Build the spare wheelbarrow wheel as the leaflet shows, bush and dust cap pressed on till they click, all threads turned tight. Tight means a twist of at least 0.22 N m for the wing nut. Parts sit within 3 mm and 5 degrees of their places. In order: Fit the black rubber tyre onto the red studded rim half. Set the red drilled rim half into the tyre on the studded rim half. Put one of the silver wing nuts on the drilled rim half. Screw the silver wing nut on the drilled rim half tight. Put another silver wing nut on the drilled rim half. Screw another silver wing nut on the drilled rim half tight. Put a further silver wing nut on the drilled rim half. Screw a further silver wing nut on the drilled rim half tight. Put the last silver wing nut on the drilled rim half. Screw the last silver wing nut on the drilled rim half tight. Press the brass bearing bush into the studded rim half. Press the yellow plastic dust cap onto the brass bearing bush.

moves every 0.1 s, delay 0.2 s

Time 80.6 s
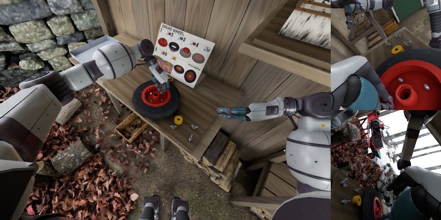C556 R573620327455569556411470465119t521486652i530630654m506630655e615641215 L494653389501600501425500566000t521456653i524428655m509446593e400586331 E505556

L500499500500530502500
L500500500500514502500
L500499500500504501500
Li500503500
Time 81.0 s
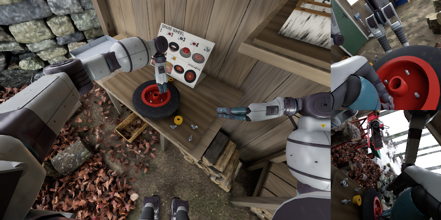C556 R573620327455569556411470465119t521486652i530630654m506630655e614641215 L493653388501600500479500598000t521456654i524429655m509446593e416581339 E505556

hold
L500497500500491500500t500497499i500502499e493498499
L500492501500477500500
L499488501500462500500
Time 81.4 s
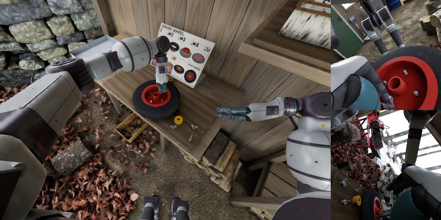C556 R573620327455569556411470465119t521486652i530630654m506630655e614641215 L494652388500600500483500598000t521456654i524429655m509446593e417580339 E505556

L498488500500450499500t499500500i500500501e451506480
L498491500500443499500t500501500i500498501e443506474
L498494500500442498500t500502500e443505470
L499497500500446498500i500498500e448505470
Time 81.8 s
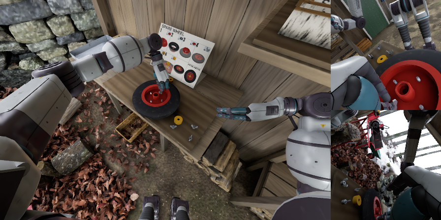C556 R573620327454569556411470465119t521486652i530630654m506630655e614641215 L494649389499600500439499579000t521454653i524431654m509446593e405581335 E505556

L500498500501451497500
L501500499501456498500
L501500499501459498500
L501499499501460498500e480510478
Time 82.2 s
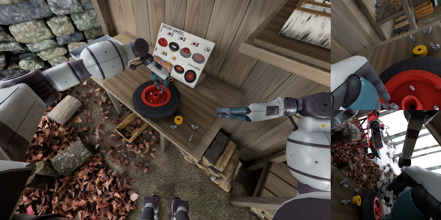C556 R573620327455569556411470465119t521486652i530630654m506630655e615641215 L493647389498600499401498514000t521455653i524429655m509446593e385582324 E505556

L501500498501461498500e489531474
L501500499501461499500e499543473
L500502499501460500500
L500499501502459500500
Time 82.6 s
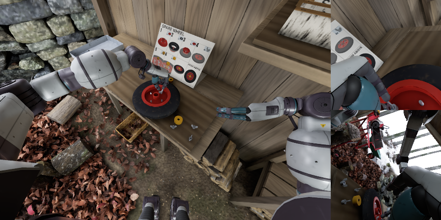C556 R573620327455569556411470465119t521486652i530630654m506630655e614641215 L494647389500600499412499452000t521455653i524428655m509446593e377592314 E505556

L501499500502456500500
L501501499501453500500
L501501500501449500500
L500501500501445501500
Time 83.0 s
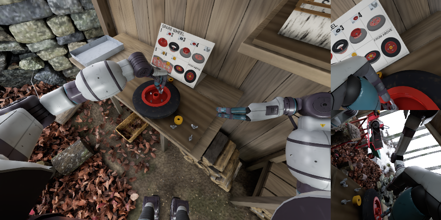C556 R573620327455569556411470465119t521486652i530630654m506630655e614641215 L493647389500600499448499415000t521455653i524428655m509446593e379600310 E505556

L501504499501445501500
L501513499501452501500e551527507
L501519499500470502500
L500513500501500503500
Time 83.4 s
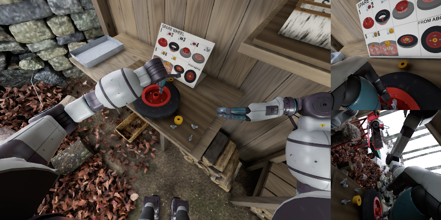C556 R573620327455569556411470465119t521486652i530630654m506630655e614641215 L493647389502600499520499402000t521455653i524428655m509446593e396613311 E505556

L499505501501527502500
L498501500500546501500i500501500e452476493
L499500499500554500500
L500499499500555499500
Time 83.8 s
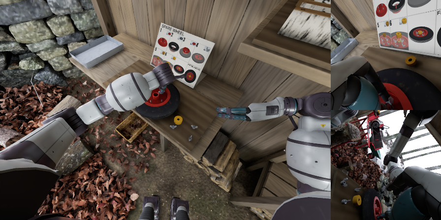C556 R573620327455569556411470465119t521486652i530630654m506630655e614641215 L493653389500600500528500404000t521455653i524428655m509446593e399615311 E505556

L500500500499552499500t499499500i500503499e463467498
L500500501499547499500
L500500501499542498500i500503499
L500500500499539498500i500503499
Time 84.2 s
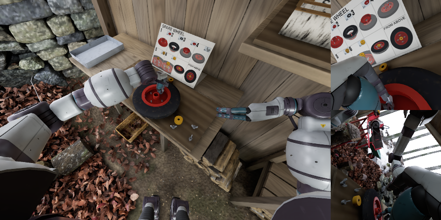C556 R573620327455569556411470465119t521486652i530630654m506630655e615641215 L494653389498600500447499415000t522456653i524427655m509446593e380600310 E505556

L499500500499538499500
L499500501500539499500
L500500501499539499500t498499500
L499500501499540500500i500504499
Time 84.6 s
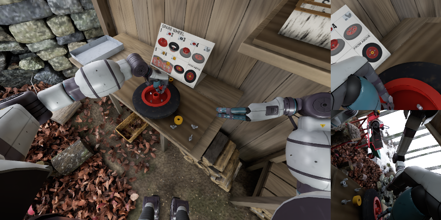C556 R573620327455569556411470465119t521486652i530630654m506630655e614641215 L494653389499600500414499450000t522455653i524427655m509446593e378594313 E505556

L499500500499542500500
L500500500499545500500
L500500500499550500500
L500500500499555501500e549490533
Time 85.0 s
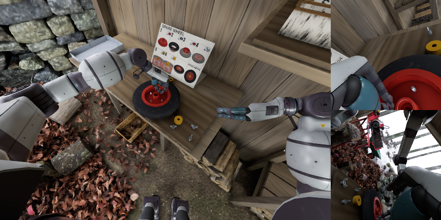C556 R573620327455569556411470465119t521486652i530630654m506630655e614641215 L493653389500600501400500504000t521455653i524427655m509446593e384591320 E505556

L501500500499558502500i501505499
L501500500499558502500t500499500e556482532
L501500500499551502500i501505499e548479527
L500499500500540502500
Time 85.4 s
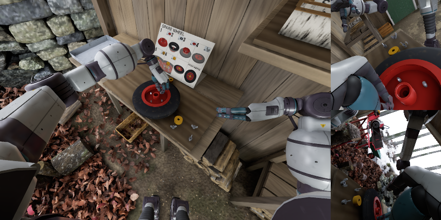C556 R573620327455570556411470465119t521486652i530630654m506630655e614641215 L493653389501600501430500571000t520455653i524428655m509446593e402588331 E505556

L499495500500512501500
L499490500499483501500t500498499
L498487500499460500500
L498488500500448500500t501500500
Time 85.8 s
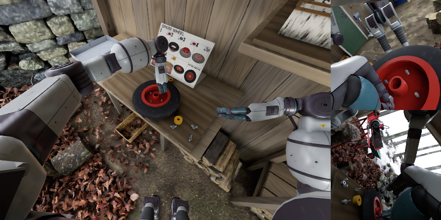C556 R573620327455569556411470465119t521486652i530630654m506630655e614641215 L493652388501600501474500597000t521456654i525430655m509446593e414583338 E505556

L498492500500442499500t500501500i499498500
L500495500500442498500i499497500
L500498500501447498500i499497501e452506469
L501499500501452498500
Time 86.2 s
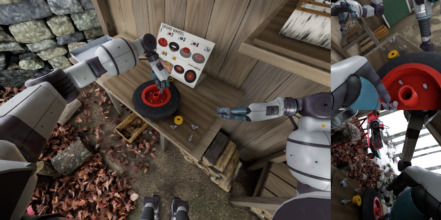C556 R573620327455569556411470465119t521486652i530630654m506630655e615641215 L493648389498600500420499560000t521455653i525432654m509446593e398587330 E505556

L501499500501455498500
L501501498501458498500e476514475
L501500498501460498500e485524474
L501500499501460498500
